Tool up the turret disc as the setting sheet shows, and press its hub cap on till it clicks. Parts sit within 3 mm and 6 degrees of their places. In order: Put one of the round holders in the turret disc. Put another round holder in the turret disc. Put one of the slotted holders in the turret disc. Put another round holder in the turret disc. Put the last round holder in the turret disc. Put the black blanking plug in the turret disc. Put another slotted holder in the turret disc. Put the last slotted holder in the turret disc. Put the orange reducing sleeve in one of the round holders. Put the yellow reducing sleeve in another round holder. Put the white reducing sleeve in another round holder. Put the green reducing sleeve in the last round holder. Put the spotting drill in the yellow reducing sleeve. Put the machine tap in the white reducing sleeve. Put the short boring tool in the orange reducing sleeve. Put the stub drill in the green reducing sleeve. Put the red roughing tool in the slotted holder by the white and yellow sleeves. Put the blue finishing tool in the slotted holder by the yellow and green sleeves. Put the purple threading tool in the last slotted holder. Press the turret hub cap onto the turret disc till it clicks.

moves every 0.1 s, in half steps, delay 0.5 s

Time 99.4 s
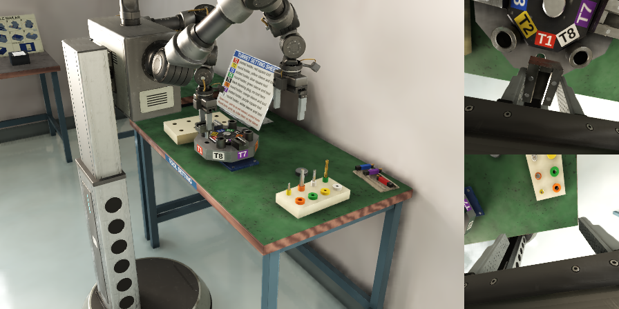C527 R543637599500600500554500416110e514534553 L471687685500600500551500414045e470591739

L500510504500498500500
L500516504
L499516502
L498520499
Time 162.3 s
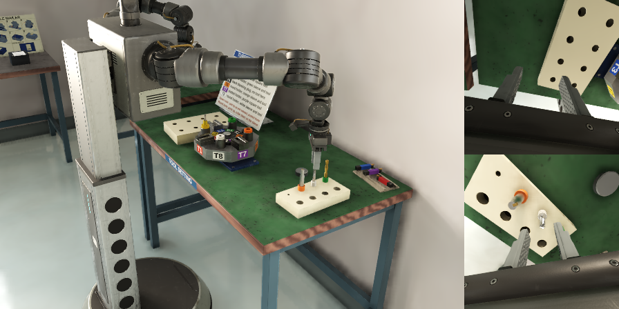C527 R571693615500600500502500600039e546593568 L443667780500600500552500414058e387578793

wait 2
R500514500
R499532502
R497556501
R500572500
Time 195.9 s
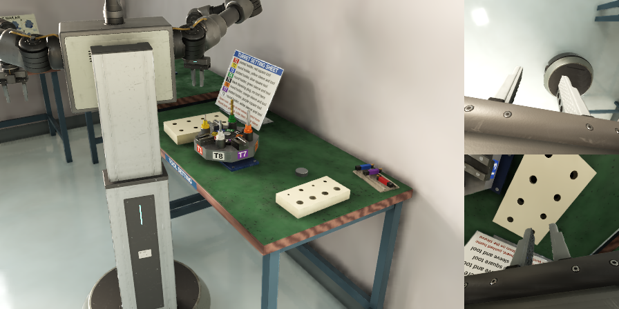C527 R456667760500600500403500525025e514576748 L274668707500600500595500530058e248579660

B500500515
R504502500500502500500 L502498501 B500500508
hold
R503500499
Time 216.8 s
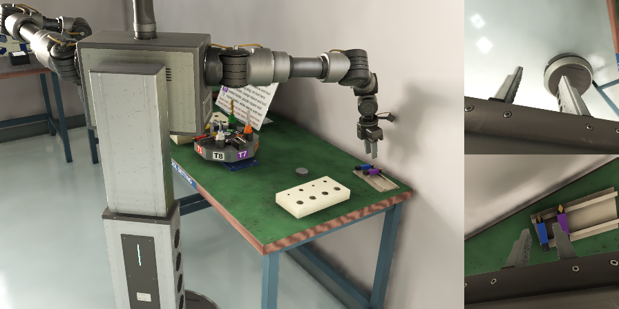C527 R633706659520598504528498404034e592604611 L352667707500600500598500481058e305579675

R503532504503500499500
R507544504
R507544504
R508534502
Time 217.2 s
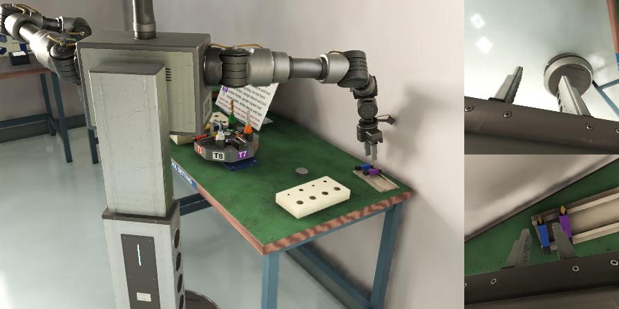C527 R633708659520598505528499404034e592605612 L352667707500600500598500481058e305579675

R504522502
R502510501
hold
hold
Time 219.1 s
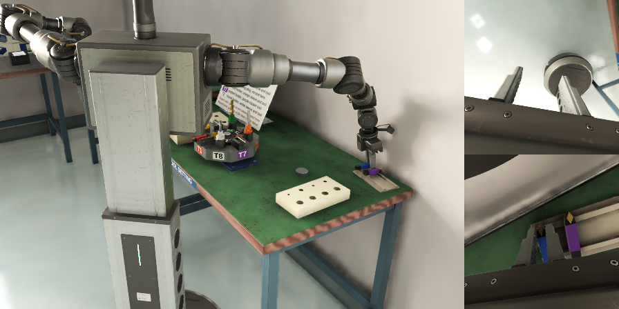C527 R635716660521598506528500404014e590612617 L352667707500600500598500481058e305579675

R459366517496474503500
R447372524495472504500
R432386530495470504500e496454503
R408410542496468503500e493450517
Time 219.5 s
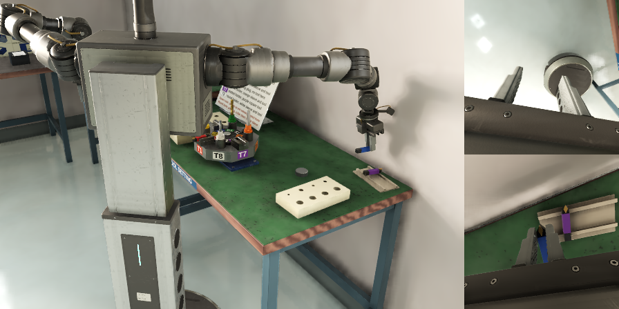C527 R632696662519598507539499408014e593602609 L352667707500600500598500481058e305579675

R391438549496468503500e490450527
R377466553498466504500e487450538
R372486554497466505500
R368498557497464505500
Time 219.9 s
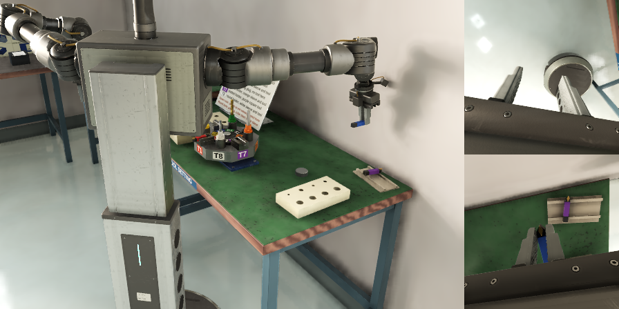C527 R623670666515598508555498417014e594594604 L352667707500600500598500481058e305579675

R367500559497462505500
R368500557500460504500e474480570
R366500556500460504500e468474574
R366500556501460503500
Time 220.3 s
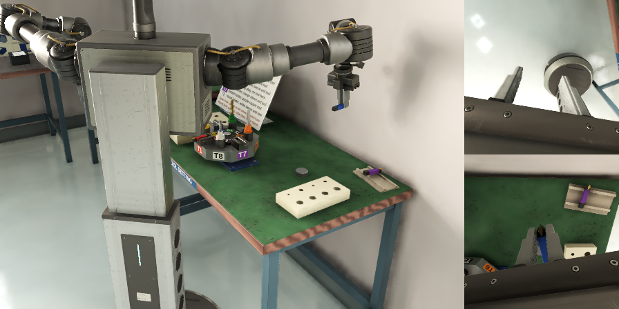C527 R598659676512599510574498433014e592582610 L352667707500600500598500481058e305579675

R365500558501460503500
R368500557501460503500
R368500557503460504500e444482586
R368500557503460504500
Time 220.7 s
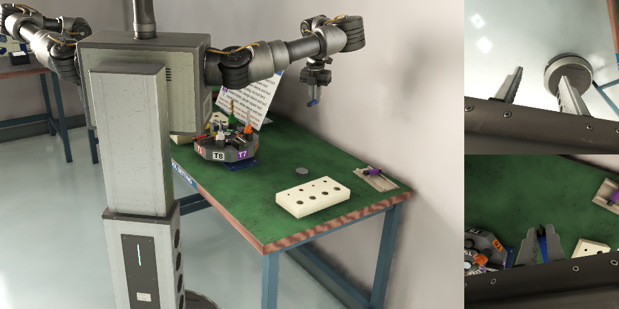C527 R576659686507599511588499452014e588579620 L352667707500600500598500481058e305579675

R369500555503462504500
R369500555504464502500
R369498555504466502500e420492580
R372498554504466502500e412492576
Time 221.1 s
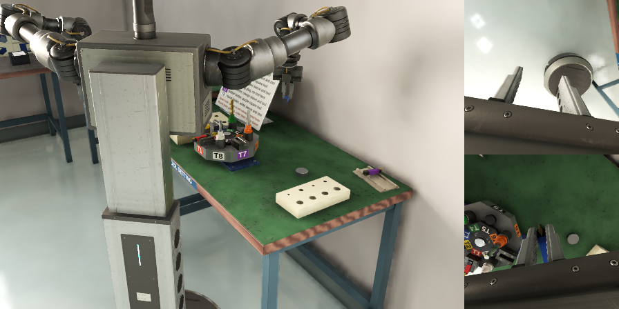C527 R550659697503599513597500477014e580576637 L352667707500600500598500481058e305579675

R371500556504468502500e408496571
R372506554504470500500e403504569
R372516554504470500500
R381538550504472500500
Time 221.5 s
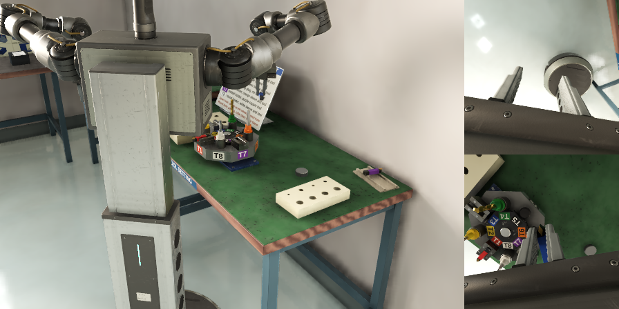C527 R523660708498599515600502503014e567573653 L352667707500600500598500481058e305579675

R392562547504474500500
R411588539504474500500
R434604531504476500500
R458604521504480500500
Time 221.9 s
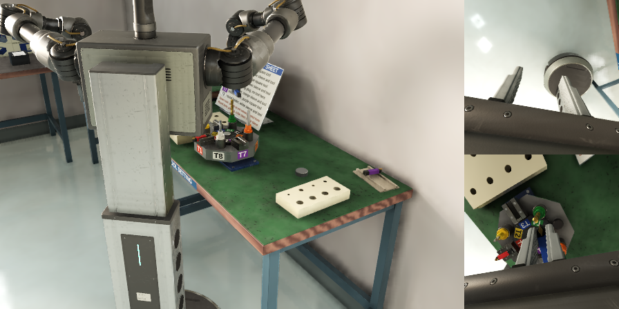C527 R498660719494598516597502525014e548573668 L352667707500600500598500481058e305579675

R474590511504484500500
R489564503504490502500
R497540501502494501500
R503518499
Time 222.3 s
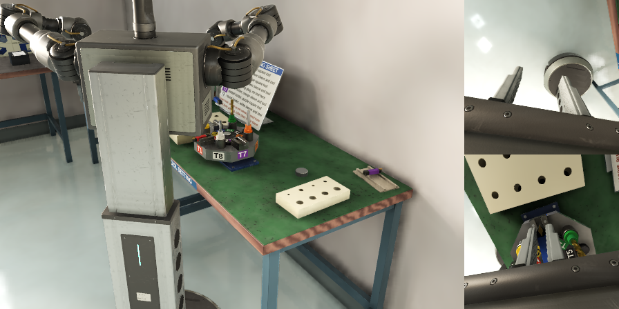C527 R477674728491598517590501543014e529581679 L352667707500600500598500481058e305579675

hold
hold
hold
hold
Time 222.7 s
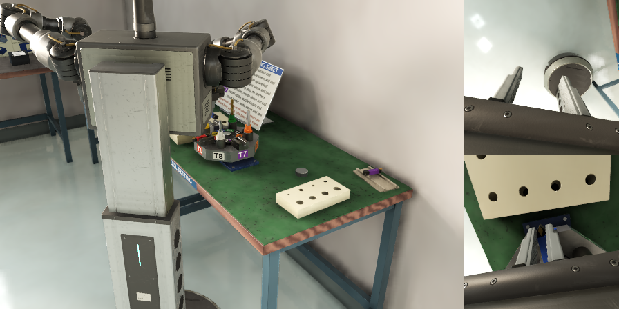C527 R472690730489598518586500551014e522595682 L352667707500600500598500481058e305579675

hold
R503500499
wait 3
R502506496
R505514496498502499500
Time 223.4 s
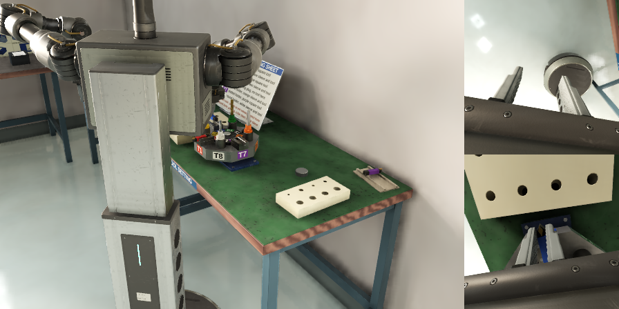C527 R472692730489598518585500552014e522596682 L352667707500600500598500481058e305579675

R505520496
R503520499
R500518500
R500516500e492502503
R502510496e496498503
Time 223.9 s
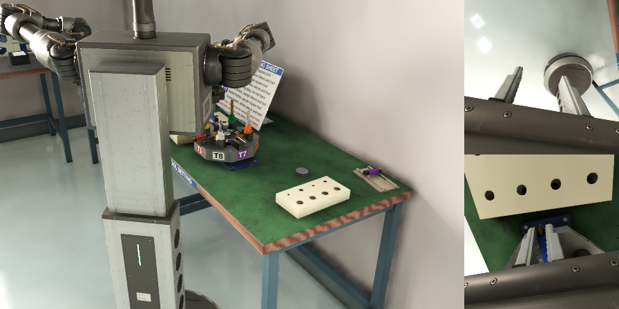C527 R472692730489598518585500552014e522597682 L352667707500600500598500481058e305579675

R503504495
R503500495
R502498496
R501500498498500499500
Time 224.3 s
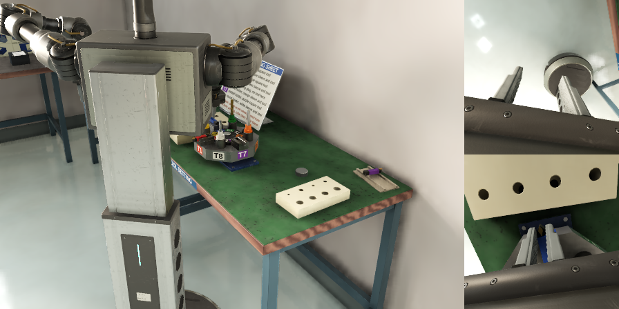C527 R473697730489598517586500551014e521600682 L352667707500600500598500481058e305579675

R501500498
hold
hold
R501500498500500500514
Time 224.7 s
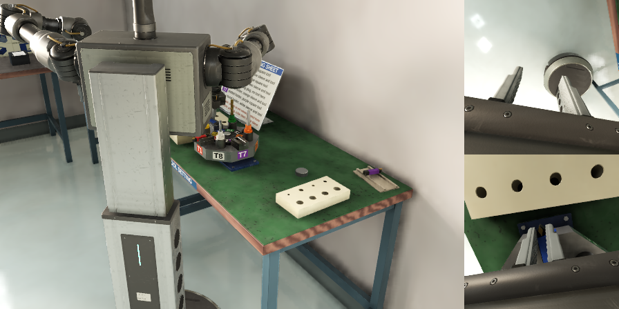C527 R473698729489598518586500551014e522599682 L352667707500600500598500481058e305579675

hold
hold
hold
R502490496500500500506
R503476495
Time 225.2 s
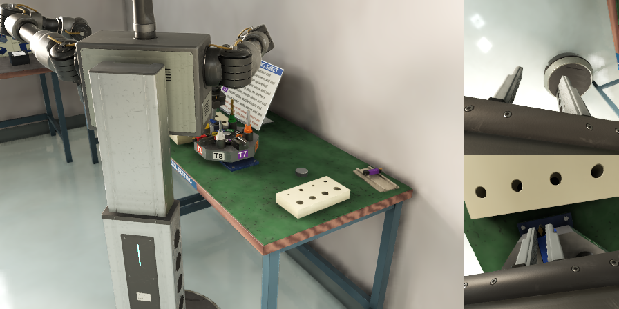C527 R473698729490598517586500551014e521599682 L352667707500600500598500481058e305579675

R510448489500504500500
R519418485498512499500
R528392481497518501500
R537380477496520500500e543418478
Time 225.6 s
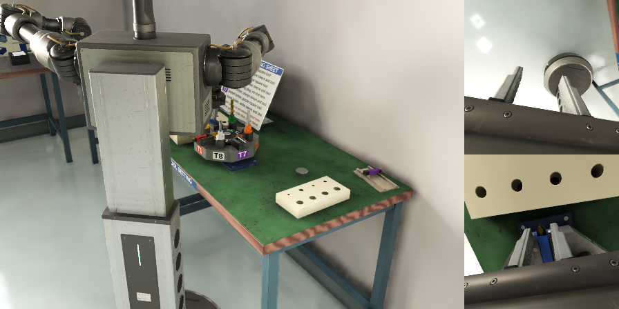C527 R473698729489598517586500551028e522600682 L352667707500600500598500481058e305579675

R548376473496522500500e547412471
R561380471496524500500e554416463
R577398461496526500500e567432454
R595420453496526500500e578448446
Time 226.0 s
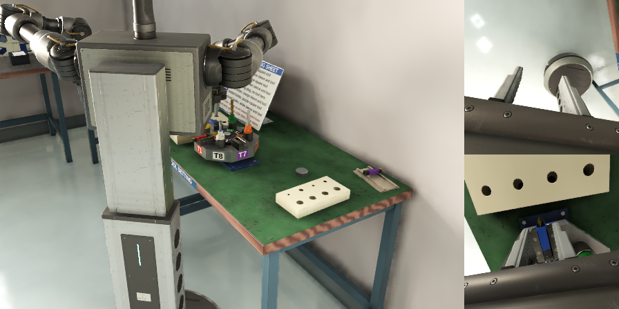C527 R475688727490598517588500548034e525593681 L352667707500600500598500481058e305579675

R612448446496528500500e589466438
R621472442496528500500e595480432
R625490439496530500500e588478427
R625498439496532498500e580484425
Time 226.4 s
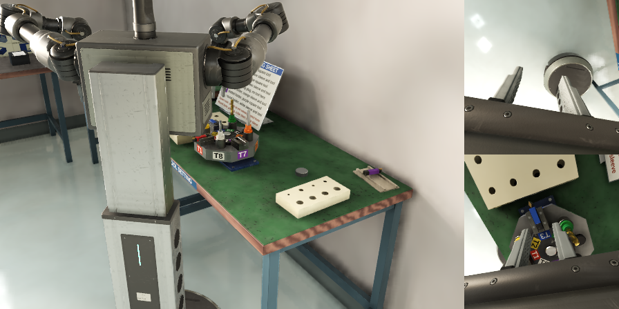C527 R484665723493598517594501535034e535577676 L352668707500600500598500481058e305579675

R625500439496532498500e578494421
R626500437496534498500
R625500439496534498500
R625502439496536498500
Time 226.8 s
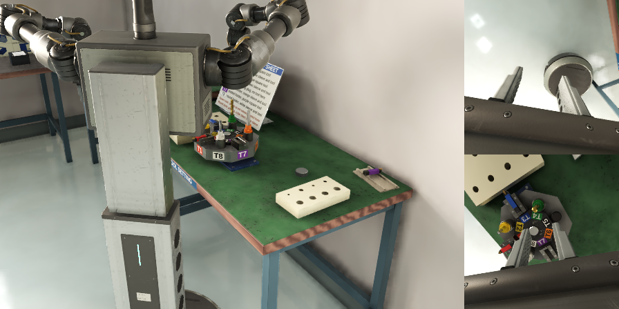C527 R505653713496599516599502517034e553569664 L352667707500600500598500481058e305579675

R625500439496536498500e556504412
R625500439497536496500e547496412
R623498438499536497500e542504411
R623500438499538497500
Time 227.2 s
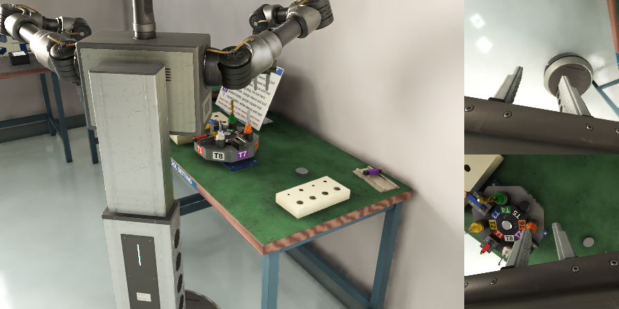C527 R530652701500599514600501494034e569568648 L352667707500600500598500481058e305579675

R625500439499538497500
R627500440500536496500
R627500440500536496500
R627500440500536496500e518518432
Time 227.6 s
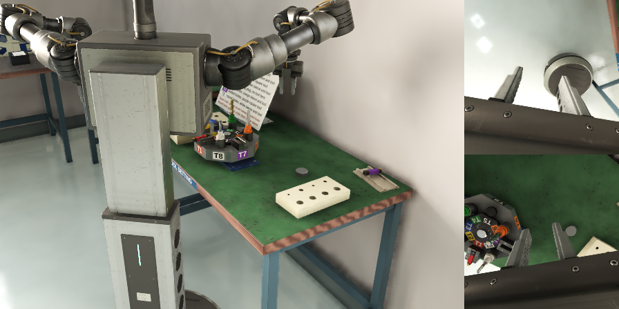C527 R555653689504599512595500470034e582569630 L352667707500600500598500481058e305579675

R624500441500534496500e511508440
R624500441501532494500e508506446
R621514442501530494500e509520457
R619536445503530495500e510538464
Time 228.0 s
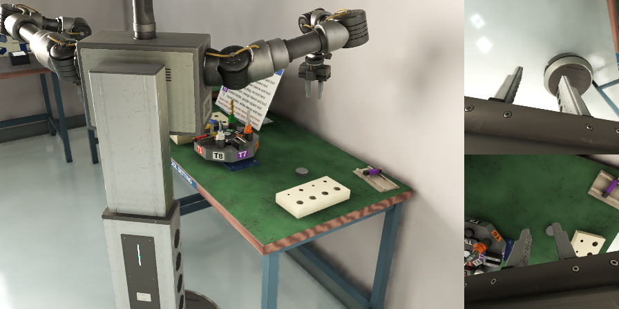C527 R579653677508599510585499447034e590575613 L352667707500600500598500481058e305579675

R605566451502528496500e510558476
R587592460500528496500e508562489
R567612467501528494500e506556497
R551622477503526495500e504548505
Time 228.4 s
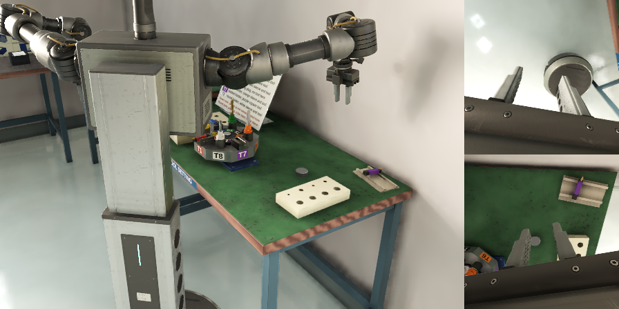C527 R604653665512599508570498429034e593579600 L352667707500600500598500481058e305579675

R541624483503524495500e501544514 Le500498500
R539626487505522496500e499544527
R534620491505520496500e496546534
R527604496504516497500
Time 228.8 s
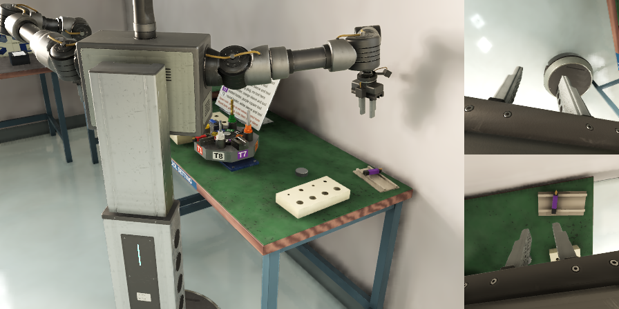C527 R625665655515599507555497416034e595588595 L352667707500600500598500481058e305579675

R517578502504512497500
R509552505
R503528504
R502512501
